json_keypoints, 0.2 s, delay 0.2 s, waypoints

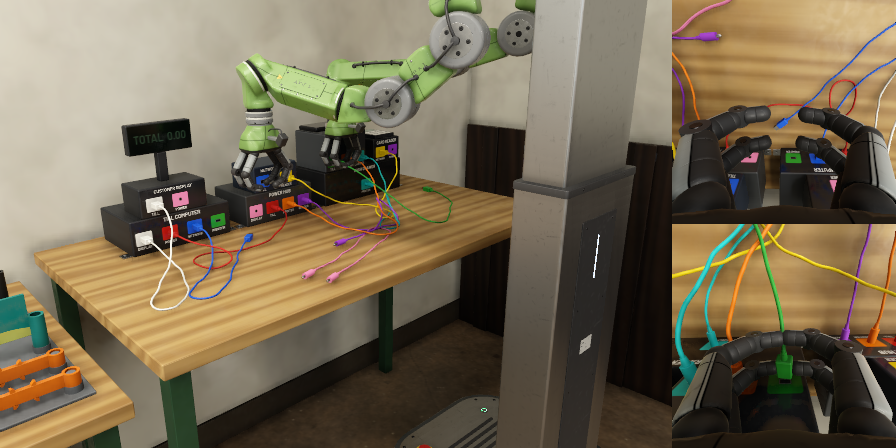R 559 28 118, 0 1 -100, -2 100 1, 0, tips 18 -5 131, 18 5 131, -18 13 129, -18 -13 130. L 423 385 146, 0 0 -100, -1 100 0, 27, tips 18 21 131, 18 -21 131, -18 -21 131, -18 21 131. Base. Camera -666 1097 477, 72 -62 -31, -65 -76 -2
{"right": {"points": [559.1, 27.1, 237.6, 559.0, 18.4, 117.5, 558.7, 38.4, 117.7], "thumb": [17.8, -5.5, 130.6], "index": [18.4, 4.6, 130.7], "middle": [-18.4, 13.1, 129.0], "ring": [-18.4, -12.6, 130.3]}, "left": {"points": [422.8, 385.2, 265.7, 422.7, 408.6, 145.8, 423.1, 362.1, 145.7], "thumb": [18.0, 21.3, 130.7], "index": [18.4, -21.2, 130.6], "middle": [-18.4, -21.2, 130.6], "ring": [-18.4, 21.2, 131.0]}, "base": [0.0, 0.0, 0.000]}

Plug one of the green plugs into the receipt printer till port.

{"right": {"points": [557.2, 26.6, 239.1, 557.3, 18.3, 119.0, 557.0, 38.3, 119.3], "thumb": [19.0, 21.4, 104.3], "index": [18.4, -31.7, 89.5], "middle": [-18.4, -25.6, 93.2], "ring": [-18.4, 25.5, 92.1]}, "left": {"points": [424.9, 385.3, 264.5, 425.2, 408.8, 144.5, 425.3, 362.3, 144.4], "thumb": [18.1, 21.8, 130.5], "index": [18.4, -22.2, 130.9], "middle": [-18.4, -21.9, 130.9], "ring": [-18.4, 21.7, 130.9]}, "base": [-0.2, 0.4, 0.000]}
